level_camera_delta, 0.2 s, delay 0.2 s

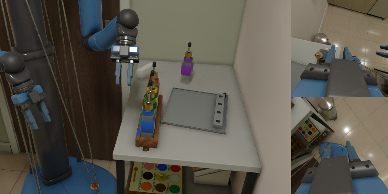R -353 678 877, 35 90 -25, -58 0 -81, 45. L -63 535 924, -4 75 -67, -100 0 6, 28. Base. Camera 807, 1 54 84, 100 -2 0

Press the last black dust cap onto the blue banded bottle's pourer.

R502500501500500500500 L501500501500500500500 B499498488
